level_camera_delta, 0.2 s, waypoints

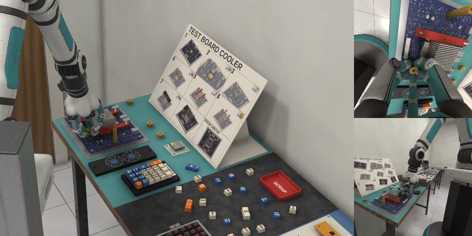R -226 1034 1468, 14 98 15, 97 -11 -21, 19, tips 0 -17 147, 17 -6 148, 11 15 147, -10 14 147, -17 -5 147. Base. Camera 1085, 2 56 83, 100 -4 0

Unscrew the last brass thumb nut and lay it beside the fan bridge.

R500500500500499500484t500503500i497501499m498497500r502496500l504501500 B500500500
